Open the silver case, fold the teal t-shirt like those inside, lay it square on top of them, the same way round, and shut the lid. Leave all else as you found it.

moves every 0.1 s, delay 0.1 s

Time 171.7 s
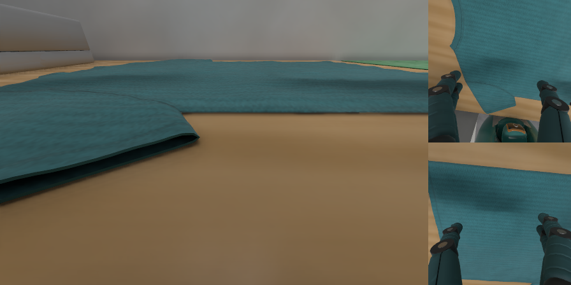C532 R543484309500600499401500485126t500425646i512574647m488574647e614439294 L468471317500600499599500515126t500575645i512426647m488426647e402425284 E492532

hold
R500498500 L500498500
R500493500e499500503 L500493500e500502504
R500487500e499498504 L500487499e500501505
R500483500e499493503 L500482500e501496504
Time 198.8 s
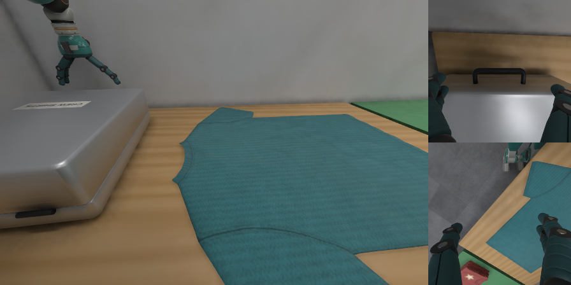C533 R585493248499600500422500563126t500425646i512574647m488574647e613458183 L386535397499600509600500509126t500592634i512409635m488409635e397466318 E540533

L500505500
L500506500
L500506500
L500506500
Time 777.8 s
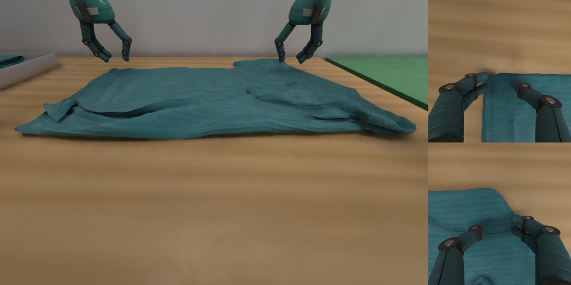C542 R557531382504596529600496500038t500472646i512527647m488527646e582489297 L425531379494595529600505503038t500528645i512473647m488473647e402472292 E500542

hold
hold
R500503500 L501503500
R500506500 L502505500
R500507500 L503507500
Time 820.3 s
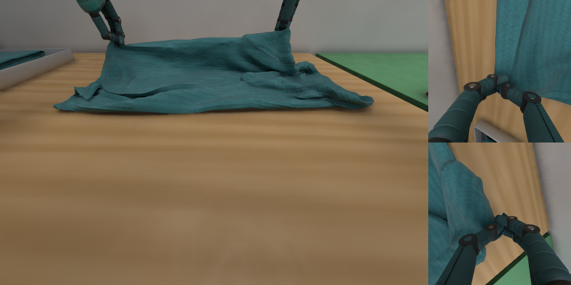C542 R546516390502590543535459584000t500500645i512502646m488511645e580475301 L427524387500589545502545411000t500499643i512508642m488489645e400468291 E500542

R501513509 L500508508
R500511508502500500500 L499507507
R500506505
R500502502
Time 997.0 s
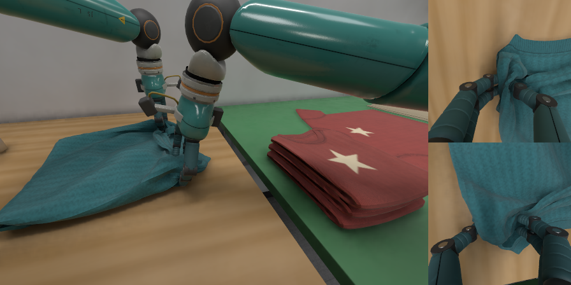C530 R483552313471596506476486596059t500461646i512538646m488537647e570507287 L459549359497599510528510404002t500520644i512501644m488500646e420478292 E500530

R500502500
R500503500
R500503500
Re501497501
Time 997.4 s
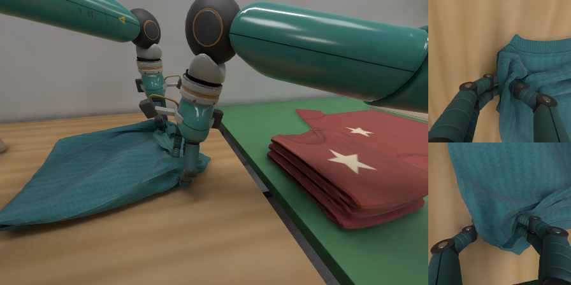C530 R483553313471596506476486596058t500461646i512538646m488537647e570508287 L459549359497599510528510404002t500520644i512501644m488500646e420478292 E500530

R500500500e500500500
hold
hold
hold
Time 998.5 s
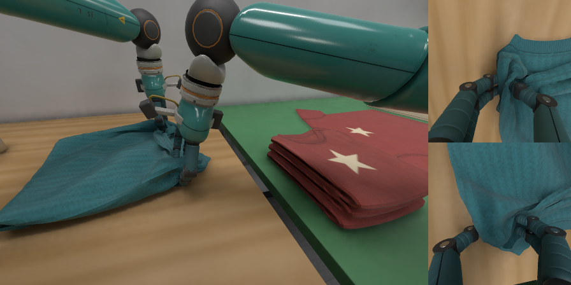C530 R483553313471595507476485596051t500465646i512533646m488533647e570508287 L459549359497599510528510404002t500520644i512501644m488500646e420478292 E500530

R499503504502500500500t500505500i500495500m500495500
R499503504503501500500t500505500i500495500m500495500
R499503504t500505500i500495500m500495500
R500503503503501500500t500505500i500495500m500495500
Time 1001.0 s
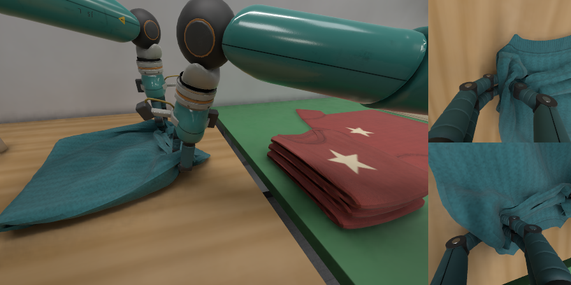C530 R481553318471594520478473594008t500482646i512507648m488508647e569508287 L459549359497599510528510404002t500520644i512501644m488500646e420478292 E500530

R501502500t500532482i500474485m500474485
Rm500475486
Rt500530483
Ri500475486
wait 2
R500498501 L500500500
R500494501 L500499500
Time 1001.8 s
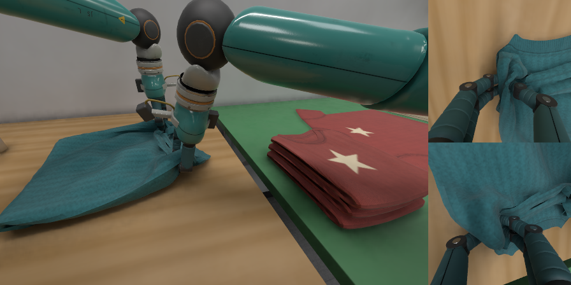C530 R481553318472594520478473594005t500484645i512506647m488506647e569508287 L459549359497599510528510404002t500520644i512501644m488500646e420478292 E500530

R500491500t500528485i500477487m500477487 L500498500
R500489500t500522489i500481490m500481490 L500497500
R500487499t500517493i500486493m500486493 L500495500
R500487498t500515494i500488494m500487494 L500494499
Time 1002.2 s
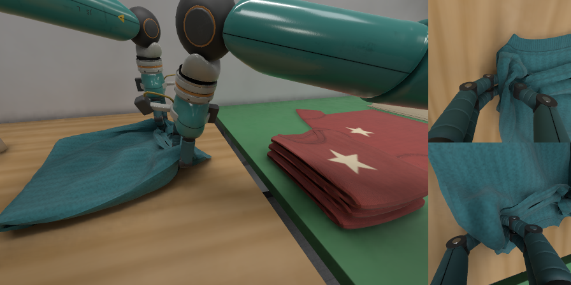C530 R481548318472594520478473594005t500484645i512506647m488507647e569506288 L459548359497599510528510404002t500520644i512501644m488500646e420477292 E500530

R500487497t500515494 L501492497
R500487496i500487494 L501491496
R500486494 L501489495
R500487493 L500488494
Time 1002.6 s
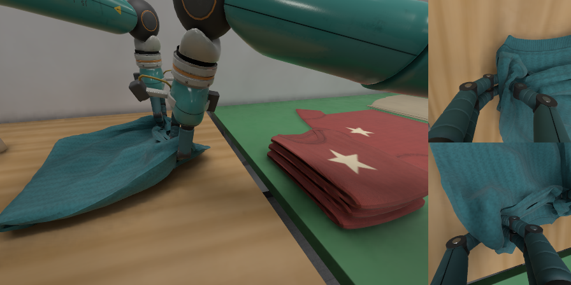C530 R481543317472594520478473594006t500483645i512506647m488507647e569504289 L459544358497599510528510404002t500520644i512501644m488500646e418475292 E500530

R500489493 L500488494
R500490493 L501488494
R500491493 L501489494
R500492494 L501490495
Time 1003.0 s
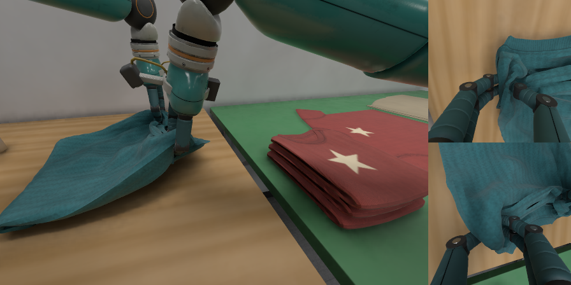C530 R481538314472594520478473594006t500483645i512506647m488507647e569502290 L459539355497599510528510405002t500520644i512501644m488500646e415472291 E500530

L500494497
L500498499
hold
hold
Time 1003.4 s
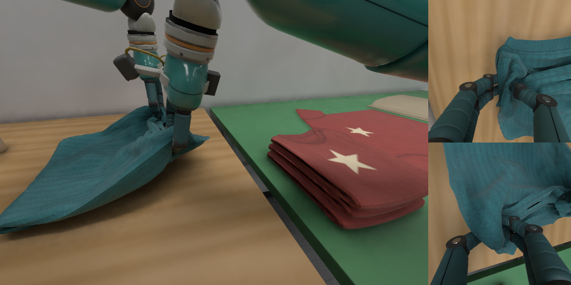C530 R481537313472594520478473594006t500483645i512506647m488507647e569502290 L460537354497599510528510404002t500520644i512501644m488500646e414471291 E500530

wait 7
R499496499 L499496499
R497492497500501501500 L498493498500500499500
R496489497 L497490498
R495489496 L496490497501500499500
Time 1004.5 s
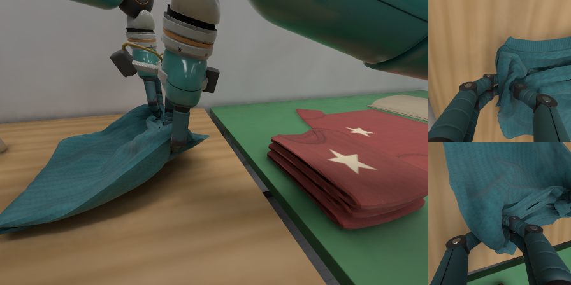C530 R480535312471594520479473594006t500483645i512506647m488507647e568501290 L459535354498599510528510405002t500520644i512501644m488500646e412470290 E500530

R495487496 L496488497501500499500
R495486496 L496488497
R495485497 L496487497500500498500
R494485496 L495486497501500498500
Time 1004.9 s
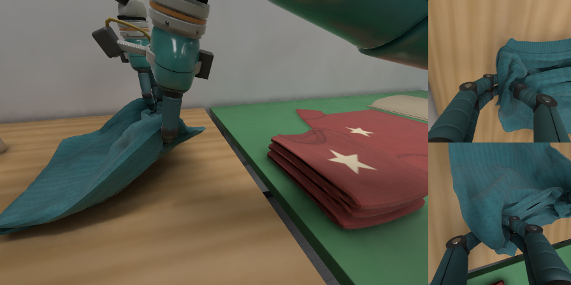C530 R478528310471594520479473594006t500483645i512506647m488507647e565498292 L457530352500599511528510405002t500520644i512501644m488500646e409467289 E500530

R493484495499500500500 L495485496501500498500
R493483495 L496484496
R494483496 L496483496500500499500
R494482496 L495483496501500498500
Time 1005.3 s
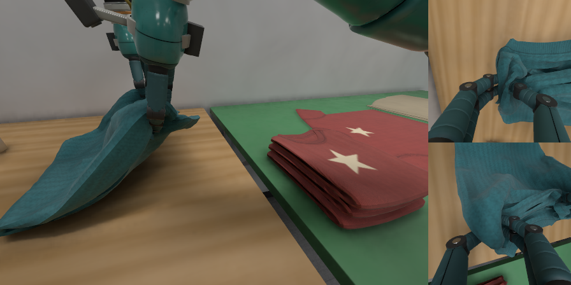C530 R475521308471594520479474594006t500483645i512506647m488507647e561495293 L455523351502599512528511405002t500520644i512501644m488500646e405464287 E500530

R493481495e491486505 L495483496
R492481495e490485505 L494483496501499498500
R492481495e490485504 L495482496
R492480495499500500500e492481504 L494481496501500498500
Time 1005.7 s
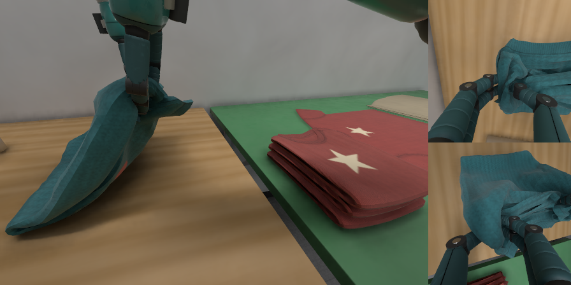C530 R472513306472594520479474594006t500483645i512506647m488507647e557489295 L453515349505599514529512405002t500520644i512501644m488500646e401460284 E500530

R492479495e494475505 L495481496
R493481496e495479504 L495483496500500498500
R496489498 L497490498500500499500
R499496499 L499496500
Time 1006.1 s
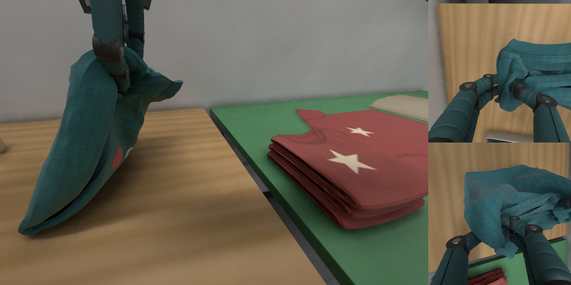C530 R469506304472594519479474594006t500483645i512506647m488507647e554481296 L451509347507599514529512405002t500520644i512501644m488500646e398458282 E500530

hold
hold
hold
hold
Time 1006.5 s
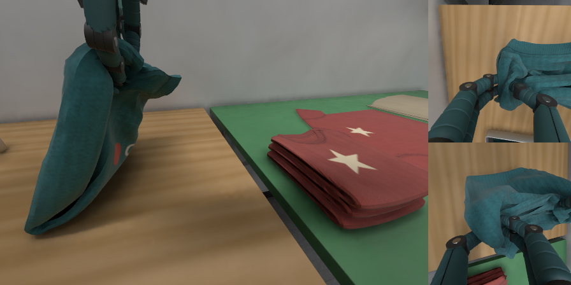C530 R469506304472594519479475594006t500483645i512506647m488507647e554481296 L451508347507599514529512405002t500520644i512501644m488500646e398458282 E500530

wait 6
R497491498 L497492498501500499500
R494483496500500501500 L495484497501500498500
R491479495e493480502 L494479496501500497500
R492480496499500501500e495474502 L495481496
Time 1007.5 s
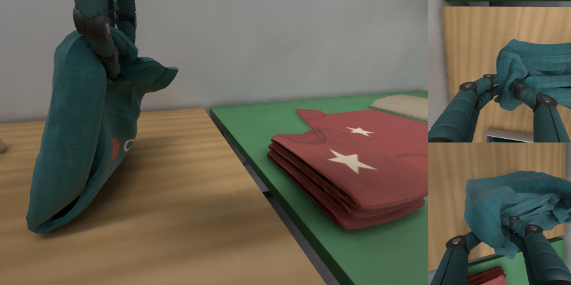C530 R468501303471594519479474594006t500483645i512506647m488507647e552476297 L450504347509598516529512405002t500520644i512501644m488500646e396456280 E500530

R493480496e494477501 L495481496501500498500
R493480496 L496481497501500498500
R493481496 L495482497501500498500
R493481496499500501500 L495483497501500498500
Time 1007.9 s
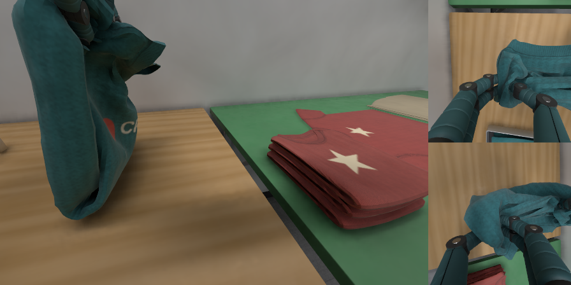C530 R464492301471594518479475595006t500483645i512506647m488507647e549468297 L448495345512598517530513405002t500520644i512501644m488500646e394453278 E500530

R493482496 L495483497501500498500
R494483496e495482499 L496483497501500498500
R494483497e498476499 L496483497500500498500
R494483497500500501500e497480498 L496484498500499498500
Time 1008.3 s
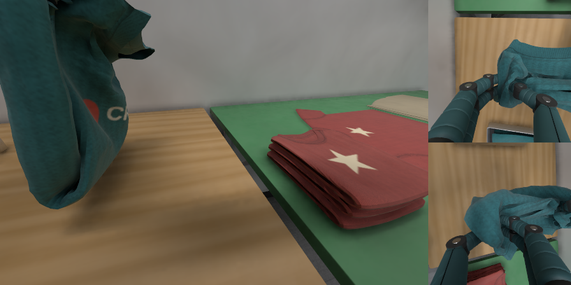C530 R462485300470594517479476595006t500483645i512506647m488507647e547461296 L446489344515597518530513406002t500520644i512501644m488500646e392450276 E500530

R495485497e495487498 L497485498501499498500
R495485497 L497486498501500498500
R495488498499500500500 L497489498
R495488498 L497488498501500499500
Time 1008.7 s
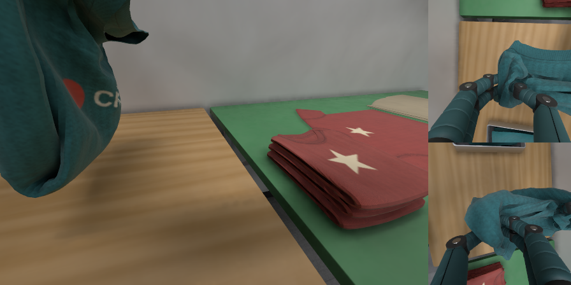C530 R459478298469594517479476595006t500483645i512506647m488507647e544456295 L445482343518597519531513406002t500520644i512501644m488500646e391448275 E500530

R496489498 L497489498501500499500
R497490498500500501500 L498491499
R498494498 L499494500500500499500
L500498500
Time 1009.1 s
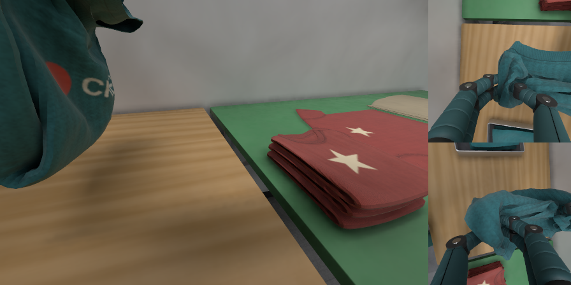C530 R458475298469593517479476595006t500483645i512506647m488507647e542453295 L444478342519596520531513406002t500520644i512501644m488500646e390447274 E500530

R500500500
hold
hold
R500496499 L500496499
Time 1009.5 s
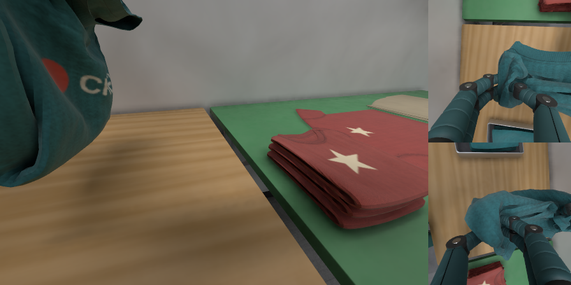C530 R458475298469593517479476595006t500483645i512506647m488507647e542453295 L444478342519596520531513406002t500520644i512501644m488500646e390447274 E500530

R500488498501500500500e496495494 L500486498502500500500e503497499
R500479497502500500500e495489487 L500475497e507492496
R500476497t500516494i500486494e496485482 L500474497e511487494
R501487500t500515494i500487494e497494483 L500489500e513492496
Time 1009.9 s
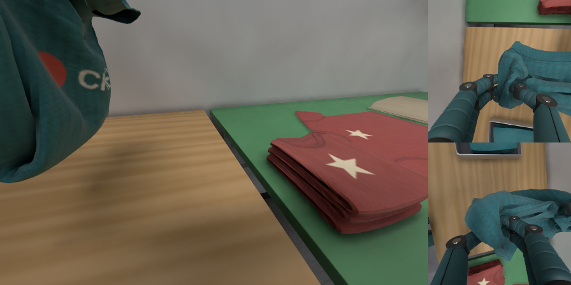C530 R458473296469593519479474594006t500483645i512506647m488507647e541455289 L444475341520595523531516406002t500520644i512501644m488500646e393449272 E500530

R501500504497500500500e496507490 L500504504498500501500e511501500
R500506505e496511497 L500510505
L500509503498500500500
hold
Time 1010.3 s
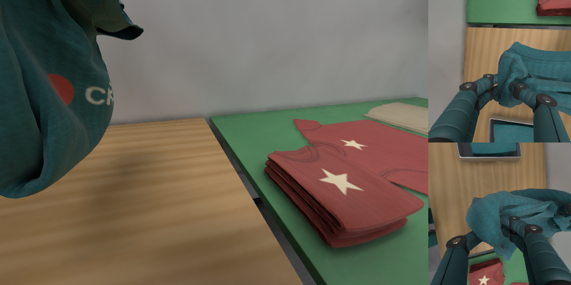C530 R458479297469594516479477595006t500483645i512506647m488507647e540463287 L444483342519596520531513406002t500520644i512501644m488500646e396456272 E500530

hold
hold
hold
R500500501
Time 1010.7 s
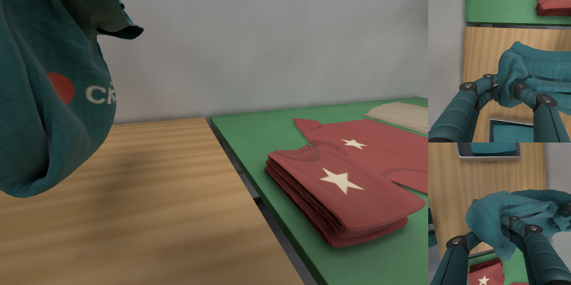C530 R458478297469593517479476595006t500483645i512506647m488507647e540463287 L444482342519596520531513406002t500520644i512501644m488500646e396455272 E500530

hold
hold
hold
hold
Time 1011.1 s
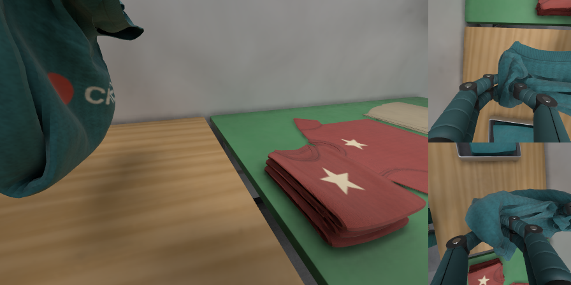C530 R458478297469593517479476595006t500483645i512506647m488507647e540463287 L444482342519596520531513406002t500520644i512501644m488500646e396455272 E500530

hold
hold
hold
hold
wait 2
